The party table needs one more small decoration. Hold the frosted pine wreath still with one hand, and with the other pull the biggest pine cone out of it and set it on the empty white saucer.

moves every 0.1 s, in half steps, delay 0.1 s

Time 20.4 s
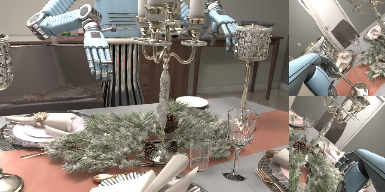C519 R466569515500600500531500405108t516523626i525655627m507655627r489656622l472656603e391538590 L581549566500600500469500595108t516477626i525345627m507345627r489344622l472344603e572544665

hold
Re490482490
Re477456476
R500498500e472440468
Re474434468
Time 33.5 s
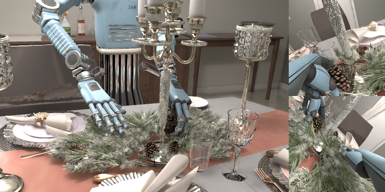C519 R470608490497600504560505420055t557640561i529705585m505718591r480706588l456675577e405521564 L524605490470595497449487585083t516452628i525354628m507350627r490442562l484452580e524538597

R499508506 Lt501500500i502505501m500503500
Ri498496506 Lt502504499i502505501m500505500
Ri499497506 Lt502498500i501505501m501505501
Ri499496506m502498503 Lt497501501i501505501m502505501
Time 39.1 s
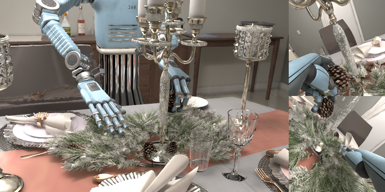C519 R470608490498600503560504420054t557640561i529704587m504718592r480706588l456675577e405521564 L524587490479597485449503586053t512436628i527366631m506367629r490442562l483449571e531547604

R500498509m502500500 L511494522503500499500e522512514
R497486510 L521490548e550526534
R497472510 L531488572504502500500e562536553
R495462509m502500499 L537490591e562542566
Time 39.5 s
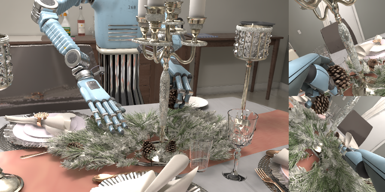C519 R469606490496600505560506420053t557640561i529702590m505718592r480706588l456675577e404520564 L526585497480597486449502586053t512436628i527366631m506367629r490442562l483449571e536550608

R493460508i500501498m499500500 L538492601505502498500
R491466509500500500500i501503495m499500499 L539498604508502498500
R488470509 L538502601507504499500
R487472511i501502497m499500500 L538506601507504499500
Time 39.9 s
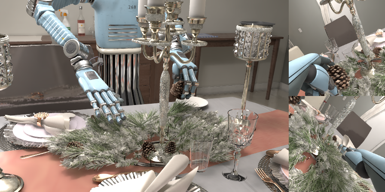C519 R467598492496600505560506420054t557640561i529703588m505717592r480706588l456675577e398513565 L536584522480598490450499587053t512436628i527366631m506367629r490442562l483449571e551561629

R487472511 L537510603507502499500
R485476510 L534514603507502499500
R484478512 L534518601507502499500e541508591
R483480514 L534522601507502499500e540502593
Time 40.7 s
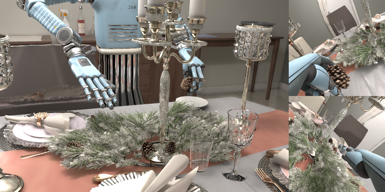C519 R460588497496600504560505420054t557640561i529704587m504718592r480706588l456675577e387507569 L551593566482598499453492588053t512436628i527366631m506367629r490442562l483449571e566564671

R483488514 L530542594507504499500
R483488514 L530546587507502499500
R484488512 L525546575507502499500
R486492508 L519542561507502499500
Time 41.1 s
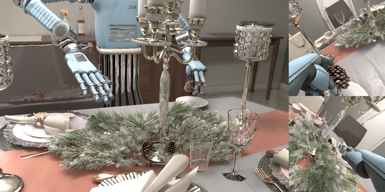C519 R456585500496600504560505420054t557640561i529704587m504718592r480706588l456675577e383505572 L557603586482598504455488589053t512436628i527366631m506367629r490442562l483449571e567558692

R492494507 L514536542505502498500e504480539
R495496504 L510528528505502498500
R497498501 L506516515
R499500502
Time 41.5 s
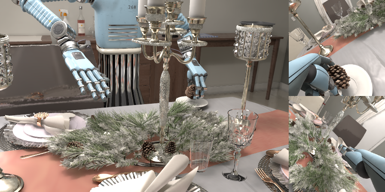C519 R455585501496600504560505420054t557640561i529704587m504718592r480706588l456675577e382504573 L559609593483598508456485589053t512436628i527366631m506367629r490442562l483449571e568555697

hold
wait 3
L499498502
hold
hold
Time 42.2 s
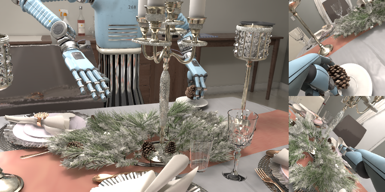C519 R455585501496600504560506420054t557640561i529704587m504718592r480706588l456675577e382504573 L559609593483598508456485589053t512436628i527366631m506367629r490442562l483449571e568555698

hold
L500502500
L500506500
L499510502
L499510502
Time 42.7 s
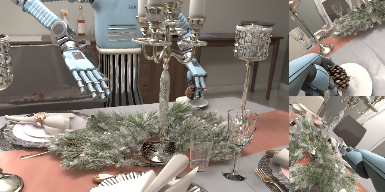C519 R455585501496600504560506420054t557640561i529704587m504718592r480706588l456675577e382504573 L559610593483598508456485589053t512436628i527366631m506367629r490442562l483449571e568555698

L500510500
L500512500
L500512500
L500510500
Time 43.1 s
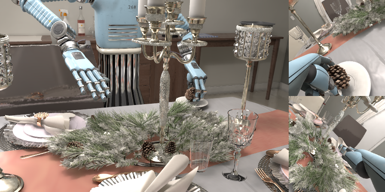C519 R455585501496600504560506420054t557640561i529704587m504718592r480706588l456675577e382504573 L559612593483598508456485589053t512436628i527366631m506367629r490442562l483449571e567556698

L500510500
L500510500
L499510502
L499510502
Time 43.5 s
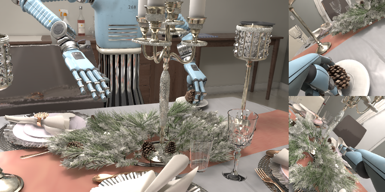C519 R455585501496600504560506420054t557640561i529704587m504718592r480706588l456675577e382504573 L559615593483598508456485589053t512436628i527366631m506367629r490442562l483449571e566557698

L500510500
L500500500
L502498501500500500500
hold
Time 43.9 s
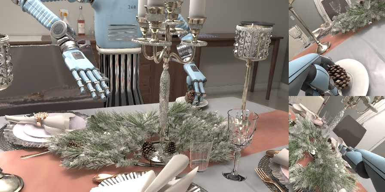C519 R455585501496600504560505420054t557640561i529704587m504718592r480706588l456675577e382504573 L559615593483598508456485589053t512436628i527366631m506367629r490442562l483449571e565558698

hold
L499500502
hold
Lt505504500i500495500m500493500l502499497
Lt504515501i500492499m500491500
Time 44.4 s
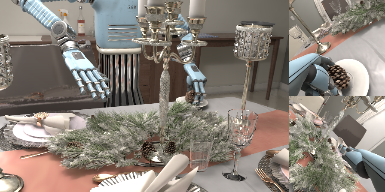C519 R455585501496600504560506420054t557640561i529704587m504718592r480706588l456675577e382504573 L559615593483598507456486589054t513436628i528365631m506367629r490442562l483449571e565557698

Lt504515500i499491498m500491499
Lt504515499i499492498m500491499l502499497
Lt500512498i499494499m500493499
Lt498506499l502499497
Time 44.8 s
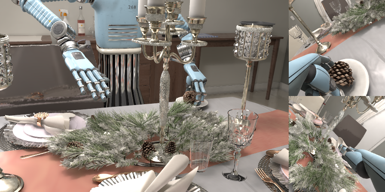C519 R455585501496600504560506420054t557640561i529704587m504718592r480706588l456675577e382504573 L559616593483598508456486589080t518452629i527355629m506357628r490442562l482449569e565557698

Lm500496500l502499497
Li499500499m500496499
Lm500495499l501499497
hold
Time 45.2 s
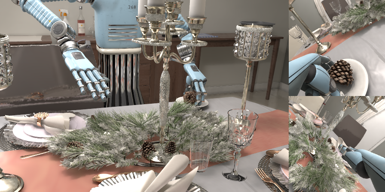C519 R455585501496600504560506420054t557640561i529704587m504718592r480706588l456675577e382504573 L559615593483598507456486589090t516458628i526353628m507351627r490442562l482448566e565557698

Lm500498500l501499497
Lm500501501l502499497
Lm499504501
Lm499506501l501499498
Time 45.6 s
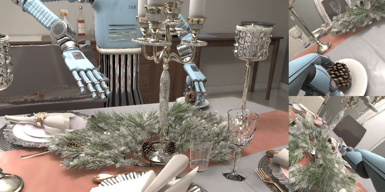C519 R455585501496600504560506420054t557640561i529704587m504718592r480706588l456675577e382504573 L559615593483598507456486589091t516458628i525353628m507350627r490442563l481447564e565557698

Lm500504500l501498498
L502494501m501500500
L503482499t500499500m501498500l501498498
L504468497l501499498
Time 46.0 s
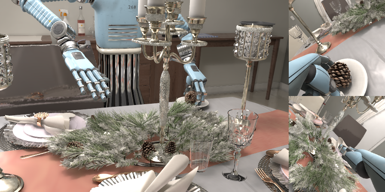C519 R455585501496600504560506420054t557640561i529704587m504718592r480706588l456675577e382504573 L559615593483598508456486589088t516458628i525353628m507354628r490442563l481445561e566557698

L506450497m500498499l501499498
L509436496l501499498
L507428495l501499498
L505430496l501499498
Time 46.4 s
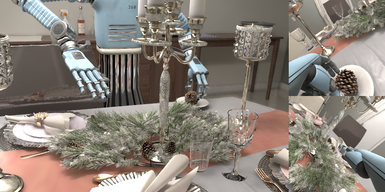C519 R455585501496600504560506420054t557640561i529704587m504718592r480706588l456675577e382504573 L561603592483598507456486589089t516457628i525353628m507352627r490442563l480444559e571552697

L504436497l501498498
L504444497
L504456497l501498498
L503472499
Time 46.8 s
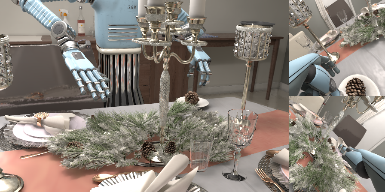C519 R455585501496600504560506420054t557640561i529704587m504718592r480706588l456675577e382504573 L562589592483598507456486589089t516457628i525353628m507352627r490441562l480443558e576548694

L503486499
hold
L500500500
hold
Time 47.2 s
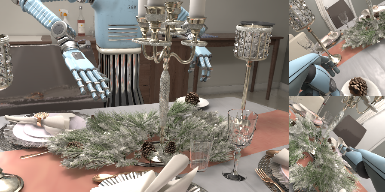C519 R455585501496600504560506420054t557640561i529704587m504718592r480706588l456675577e382504573 L562586591483598508456486589089t516457628i525353628m507352627r490441562l479443557e577547694

hold
hold
hold
hold
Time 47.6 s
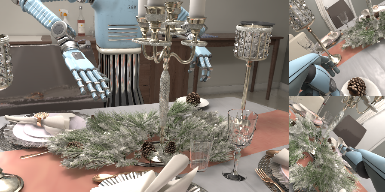C519 R455585501496600504560506420054t557640561i529704587m504718592r480706588l456675577e382504573 L562587591483598507456486589089t516457628i525353628m507352627r490441562l479443557e577547694

hold
hold
hold
hold
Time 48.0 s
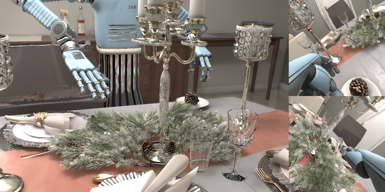C519 R455585501496600504560506420054t557640561i529704587m504718592r480706588l456675577e382504573 L562587591483598507456486589089t516457628i525353628m507352627r490441562l479443557e577547694

hold
hold
hold
hold
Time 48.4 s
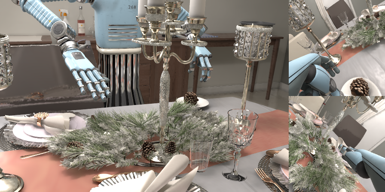C519 R455585501496600504560506420054t557640561i529704587m504718592r480706588l456675577e382504573 L562587591483598507456486589089t516457628i525353628m507352627r490441562l479443557e577547694

hold
hold
hold
hold
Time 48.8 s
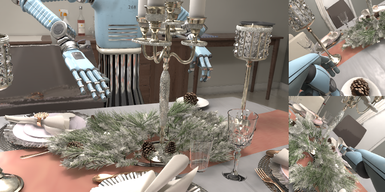C519 R455585501496600504560506420054t557640561i529704587m504718592r480706588l456675577e382504573 L562587591483598507456486589089t516457628i525353628m507352627r490441562l479443557e577547694

hold
hold
hold
hold
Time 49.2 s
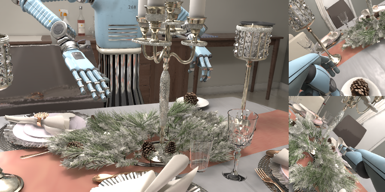C519 R455585501496600504560506420054t557640561i529704587m504718592r480706588l456675577e382504573 L562587591483598507456486589089t516457628i525353628m507352627r490441562l479443557e577547694

hold
hold
hold
hold
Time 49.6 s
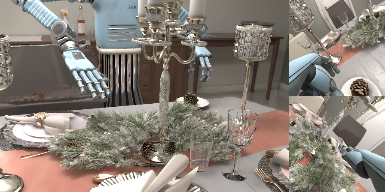C519 R455585501496600504560506420054t557640561i529704587m504718592r480706588l456675577e382504573 L562587591483598507456486589089t516457628i525353628m507352627r490441562l479443557e577547694

done
